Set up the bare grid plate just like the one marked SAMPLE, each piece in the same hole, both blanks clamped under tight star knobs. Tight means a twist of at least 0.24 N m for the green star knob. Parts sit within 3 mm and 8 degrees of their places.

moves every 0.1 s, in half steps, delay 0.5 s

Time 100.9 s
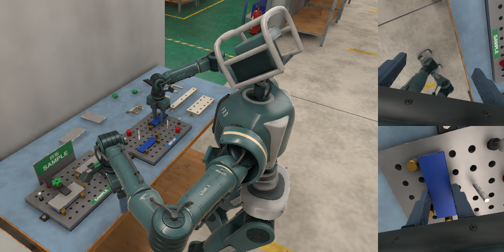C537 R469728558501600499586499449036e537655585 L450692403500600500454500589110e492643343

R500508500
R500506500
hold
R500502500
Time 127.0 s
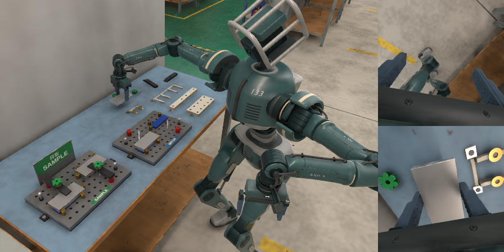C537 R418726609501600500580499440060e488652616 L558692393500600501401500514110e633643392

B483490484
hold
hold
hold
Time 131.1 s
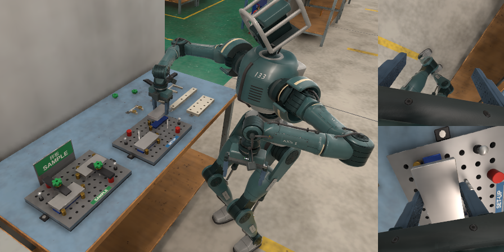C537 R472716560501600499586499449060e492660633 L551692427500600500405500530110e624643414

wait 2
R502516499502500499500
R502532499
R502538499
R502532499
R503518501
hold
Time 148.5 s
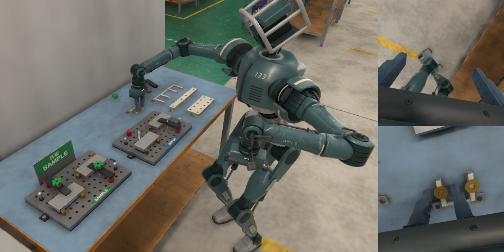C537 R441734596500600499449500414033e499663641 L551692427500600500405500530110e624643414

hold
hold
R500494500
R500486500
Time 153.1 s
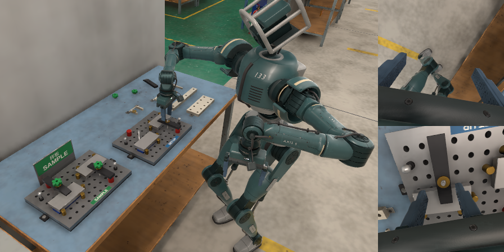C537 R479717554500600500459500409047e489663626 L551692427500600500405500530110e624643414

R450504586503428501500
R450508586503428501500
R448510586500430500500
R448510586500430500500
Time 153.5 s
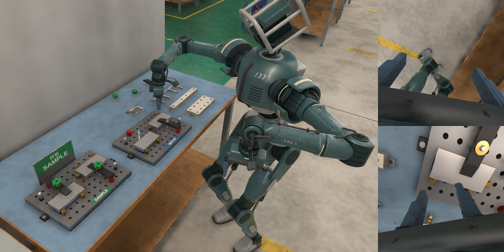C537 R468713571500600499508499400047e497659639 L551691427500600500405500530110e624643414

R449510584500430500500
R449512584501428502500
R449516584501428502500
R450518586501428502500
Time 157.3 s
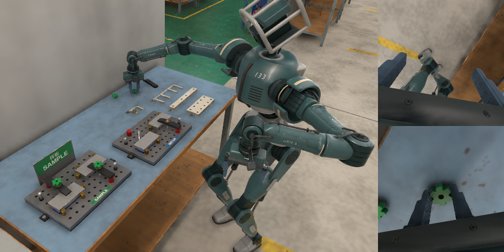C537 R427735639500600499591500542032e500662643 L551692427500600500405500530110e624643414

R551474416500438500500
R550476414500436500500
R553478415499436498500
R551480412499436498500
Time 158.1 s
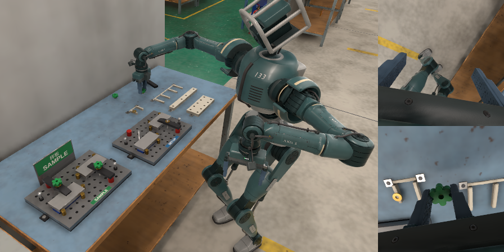C537 R444719611499600500539500592032e507656651 L551691427500600500405500530110e624643414

R552486414499436498500e470496468
R552488414499436498500
R552492414500436500500
R551494412500436500500
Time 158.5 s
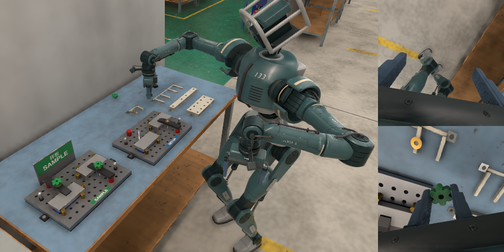C537 R456714592500600500491500600032e505656649 L551692427500600500405500530110e624643414

R551496412500438500500
R550504419500440500500
R544518427500446500500
R533524448499462498500
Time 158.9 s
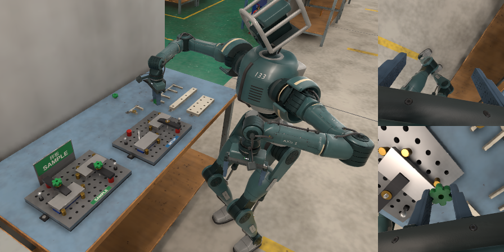C537 R468712573500600500445500583032e499656642 L551691427500600500405500530110e624643414

R515520476
R502512495498496501500
hold
hold
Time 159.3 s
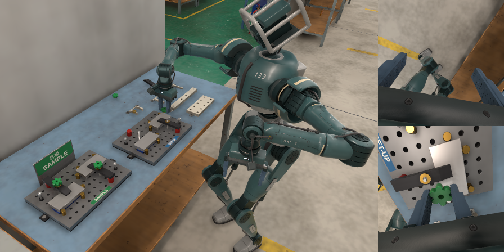C537 R479712554500600500413500549032e490658630 L551692427500600500405500530110e624643414

hold
R498500501
R498502501
R498506501
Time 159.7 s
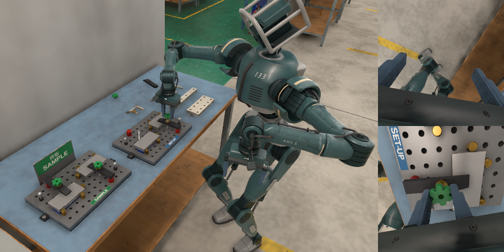C537 R482716549500600500407500538032e488661624 L551691427500600500405500530110e624643414

R498508501
R500508500
R500510500
R500510500
R500510500
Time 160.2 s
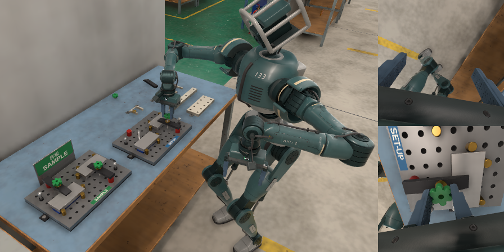C537 R481716549500600499407500538032e488661624 L551692427500600500405500530110e624643414

R500506500
hold
hold
R500504500500512500500
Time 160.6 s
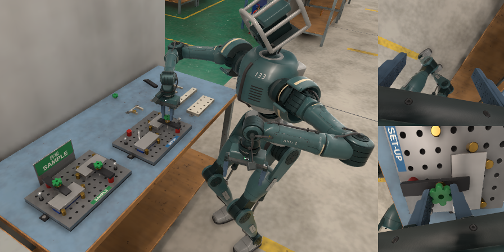C537 R481718549500600499408500538032e488662624 L551692427500600500405500530110e624643414

R500504500500532500500
R500502500500556500500
R500502500500578500500
R500502500500592500500
R500504500500594500500
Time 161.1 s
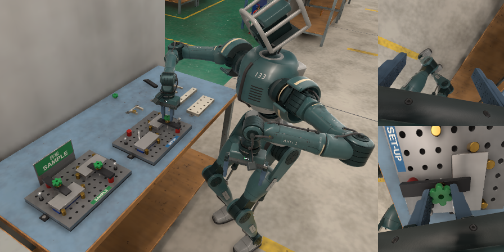C537 R481719549500600499408500538032e488662624 L551692427500600500405500530110e624643414

R500502500499594498500
R500502500497596499500
R500504500498596501500
R500502500500596500500
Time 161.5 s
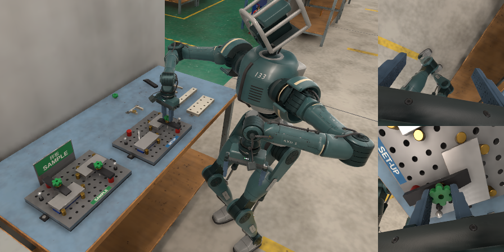C537 R481719549500600500429500571032e488663624 L551692427500600500405500530110e624643414

R499502498497594499500
R499502498497596499500
R499502498498596501500
R499502498498594501500
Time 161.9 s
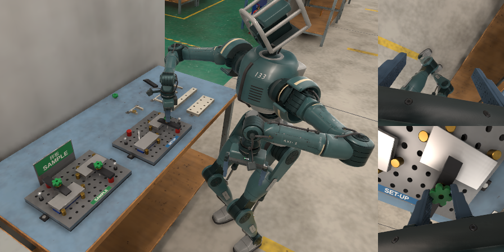C537 R481719549500600500493500600032e488664624 L551692427500600500405500530110e624643414

R499502498498594501500
R499502498498596501500
R499502498498596501500
R499502498498594501500
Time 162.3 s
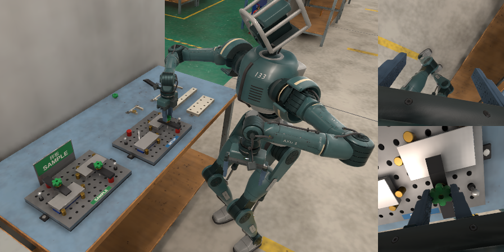C537 R481719550500600500560500580032e489666624 L551691427500600500405500530110e624643414

R499502498498594501500
R499502498498596501500
R499502498498596501500
R499500498498594501500
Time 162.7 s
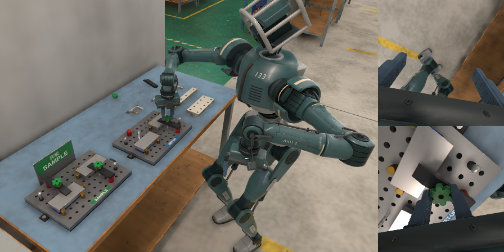C537 R481719550500600500598500521032e489668624 L551691427500600500405500530110e624643414

R499502498498594501500
R499502498498596501500
R497502499498594501500
R497502499498594501500
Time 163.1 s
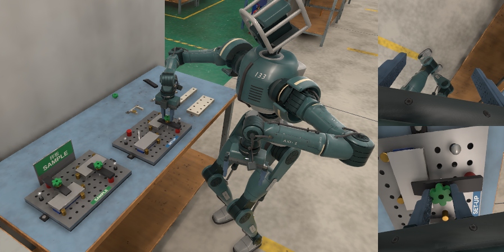C537 R481719550500600500587500451032e489670624 L551691427500600500405500530110e624643414

R497502499498594501500
R497502499498594501500
R497502499498594501500
R498502501498594501500
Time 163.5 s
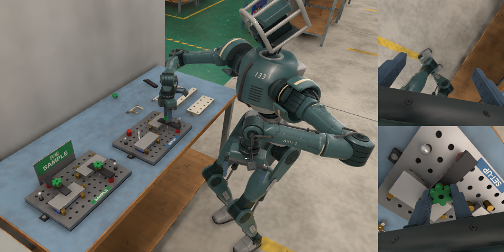C537 R481719550500600500533500406032e490672623 L551691427500600500405500530110e624643414

R498502501498596501500
R498502501498594501500
R498502501500594500500
R500502500500566500500
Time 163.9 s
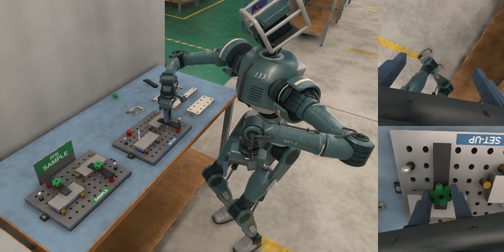C537 R481719549500600500464500407032e490674623 L551691427500600500405500530110e624643414

R500502500500528500500
hold
hold
R500502500500478500510
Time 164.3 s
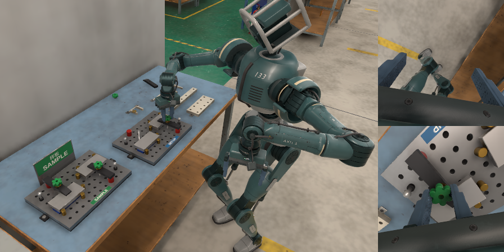C537 R481719549500600500412500453032e491676623 L551692427500600500405500530110e624643414

R500502500500452500500
R498502501499422503500
R500500500499400503500
R500498500500392500500
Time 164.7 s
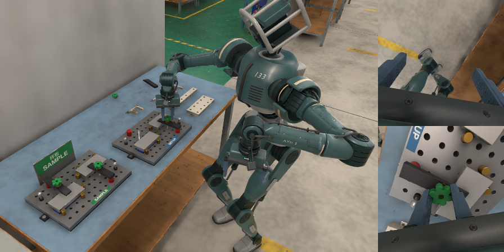C537 R481719549500600500402500482032e491677622 L551691427500600500405500530110e624643414

R500500500502390499500
R500500500501390502500
R500498500501390502500
R501500502500390500500
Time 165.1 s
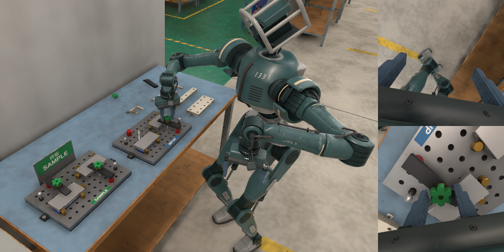C537 R481719549500600499414500450042e491676623 L551692427500600500405500530110e624643414

R498500501500390500500
R498500501500390500500
R500500500500390500500e496484501
R500500500500390500500
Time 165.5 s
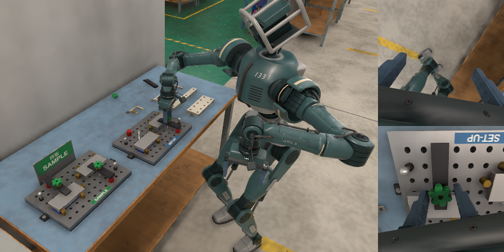C537 R481719549500600500479499402042e491674623 L551692427500600500405500530110e624643414

R500500500501388502500
R500500500501390502500
R500500500500390500500
R500500500500390500500
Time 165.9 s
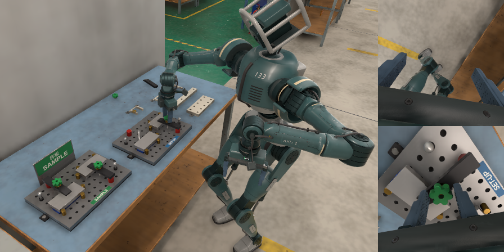C537 R481719550500600500559500419042e490672624 L551691427500600500405500530110e624643414

R500500500500390500500
R500500500500390500500
R500500500500390500500
R500500500501390502500
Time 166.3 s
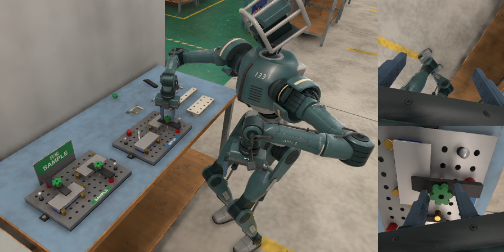C537 R481719549499600500599501490042e490670624 L551692427500600500405500530110e624643414

R500500500501390502500
R500500500502390499500
R500500500502390499500
R500500500500388500500e497488499
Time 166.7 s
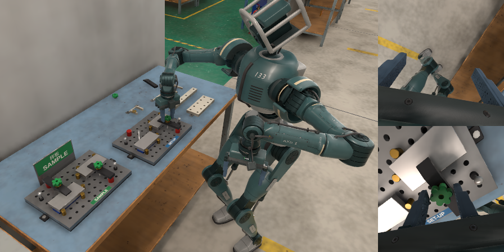C537 R481719549500600499574501567042e489668624 L551692427500600500405500530110e624643414

R500500500500396500500
R500500500500438500500
R500500500500478500500
hold
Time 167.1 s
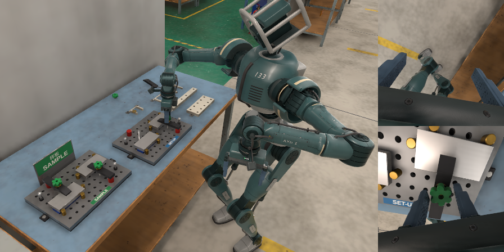C537 R481719549500600500500500600042e489667624 L551691427500600500405500530110e624643414

hold
R500500500500524500460
R500500500500550500460
R500500500500576500463
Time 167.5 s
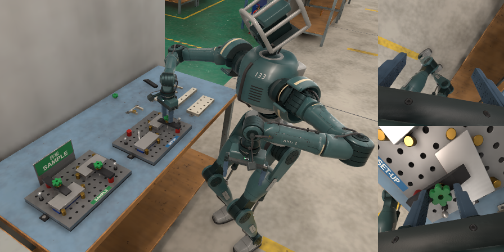C537 R481719549500600500436500577042e489665624 L551692427500600500405500530110e624643414

R500500500500598500500
R500500500500608500500
R500500500500610500500
R500500500500610500500
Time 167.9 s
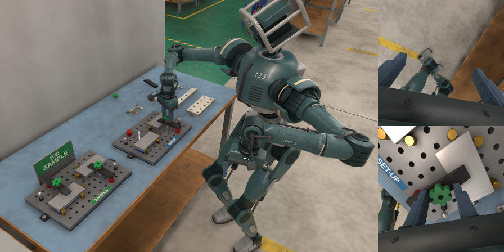C537 R481719550500600500440500580038e489665624 L551692427500600500405500530110e624643414

R500500500498610501500e501498502
R499500498498610501500
R499500498499610498500
R499500498497610499500
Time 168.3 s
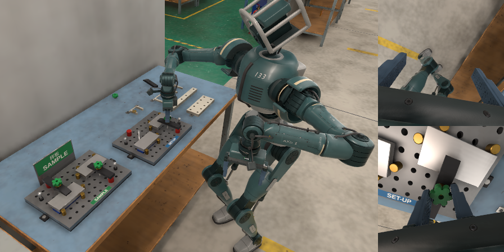C537 R481719549500600500504500600033e489667624 L551691427500600500405500530110e624643414

R499500498498610501500
R499500498500610500500
R499500498500610500500
R499500498498610501500
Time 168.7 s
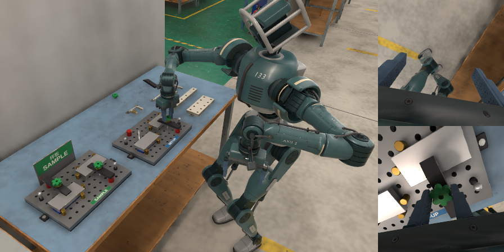C537 R481719550500600500577500564033e489668624 L551691427500600500405500530110e624643414

R499500498498610501500
R499500498498610501500
R499500498497610499500
R499500498497610499500
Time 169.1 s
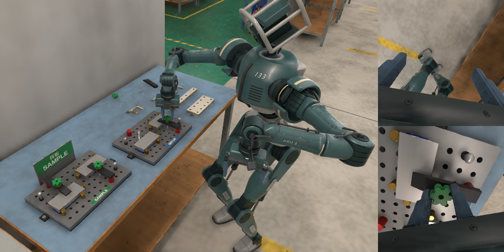C537 R481719550500600500599500486033e490670624 L551691427500600500405500530110e624643414

R499500498500610500500e501504502
R497500499500610500500
R497500499498610501500
R498500501498610501500
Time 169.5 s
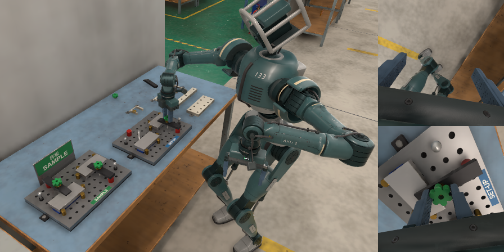C537 R481719550500600500556500417033e490672624 L551691427500600500405500530110e624643414

R498500501498612501500
R500500500500612500500
R500500500500602500500
R500500500500562500500
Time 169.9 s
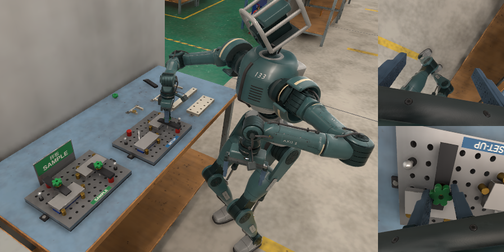C537 R481719549500600500476500403033e490674623 L551691427500600500405500530110e624643414

R500500500500522500500
hold
hold
R500500500500478500510
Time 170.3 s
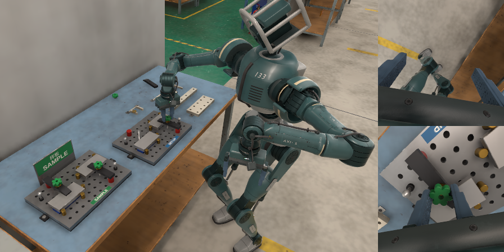C537 R481719549500600500412500453033e491677623 L551692427500600500405500530110e624643414

R500500500500452500500
R500500500500424500500
R500500500500400500500
R500500500500392500500
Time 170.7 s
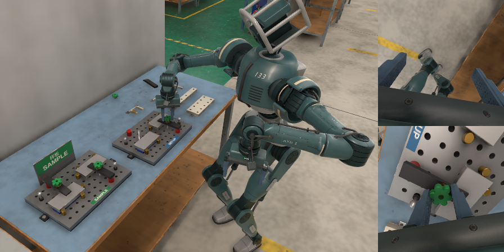C537 R481719549500600500402500480033e492678622 L551692427500600500405500530110e624643414

R500500500500390500500
R500500500501390502500
R498500501499390503500e496480508
R500500500500390500500
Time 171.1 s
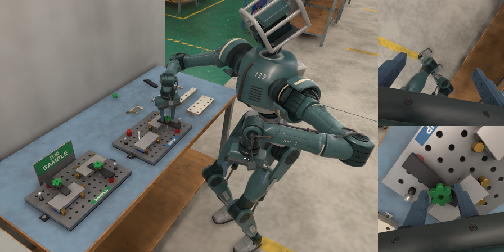C537 R481719549500600500415500448043e491677623 L551692427500600500405500530110e624643414

R500500500500390500500
R500500500500388500500
R500500500500390500500
R500500500501390502500
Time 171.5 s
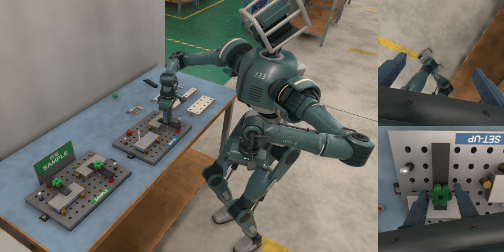C537 R481719549500600500481500402043e491674623 L551692427500600500405500530110e624643414

R500500500501390502500
R500500500500390500500
R500500500500390500500
R500500500500390500500
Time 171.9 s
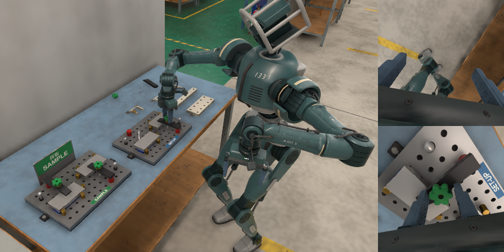C537 R481719549500600499561500420043e490671624 L551692427500600500405500530110e624643414

R500500500500390500500
R500500500501390502500
R500500500501390502500
R500500500500390500500
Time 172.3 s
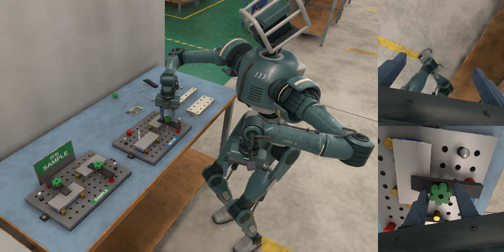C537 R481719549500600499600500492043e490670624 L551692427500600500405500530110e624643414

R498500501502388499500
R498498501501390502500e497486499
R500500500500390500500
R502500499500390500500
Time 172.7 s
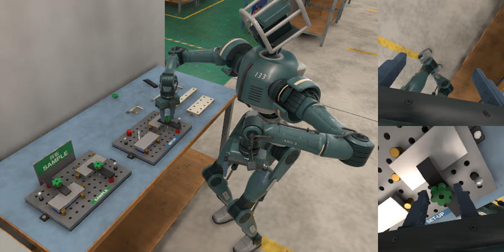C537 R481719549500600499573501568043e489669624 L551692427500600500405500530110e624643414

R500500500501398502500
R500500500501436502500
hold
hold
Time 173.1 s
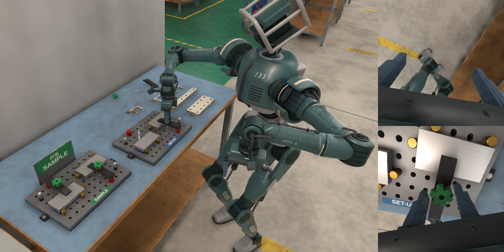C537 R481719549500600499498501600043e489667624 L551691427500600500405500530110e624643414

R500500500500500500500
hold
hold
R500500500500522500460
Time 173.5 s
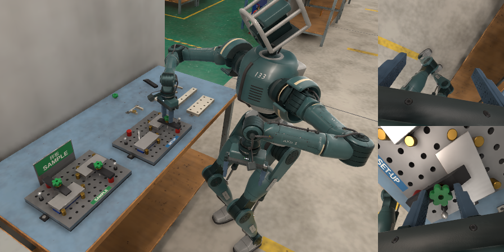C537 R481719549499600499434500576043e489665624 L551692427500600500405500530110e624643414

R500500500499548498460
R500500500499576498460
R500500500500600500500
R500500500500608500500
R500500500499610498500
R500500500499610498500e500500500
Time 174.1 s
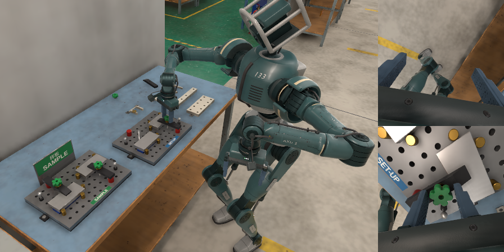C537 R481719549499600499438500579042e489665624 L551692427500600500405500530110e624643414

R502500499500610500500
R501500497500610500500
R501500497497610499500
R499500498497610499500
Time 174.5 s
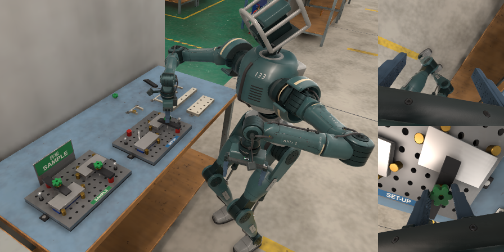C537 R481719549500600500502500600034e489667624 L551692427500600500405500530110e624643414

R499500498500610500500
R499500498500610500500
R499500498498610501500
R499500498498610501500
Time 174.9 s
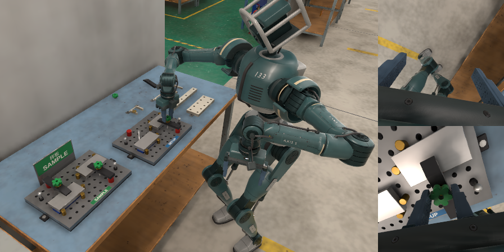C537 R481719550500600500576500565034e489668624 L551691427500600500405500530110e624643414

R499500498497610499500
R499500498497610499500e501502502
R499500498498610501500
R497500499498610501500
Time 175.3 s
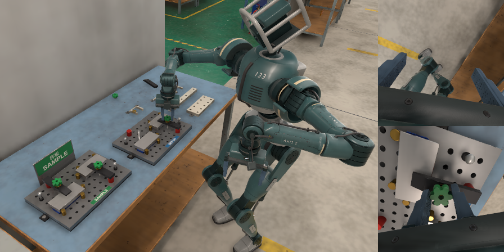C537 R481719550500600500599500488034e490670624 L551691427500600500405500530110e624643414

R497500499497610499500
R497500499497612499500
R497500499498610501500
R497500499500610500500
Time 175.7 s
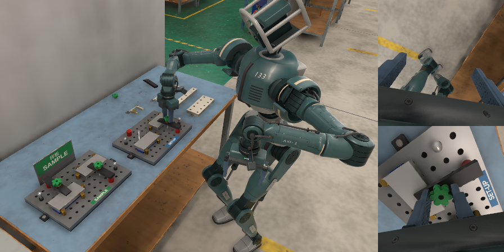C537 R481719550500600500558500418034e490672624 L551692427500600500405500530110e624643414

R498500501500612500500
R498500501500610500500
R498500501500602500500
R498500501500564500500
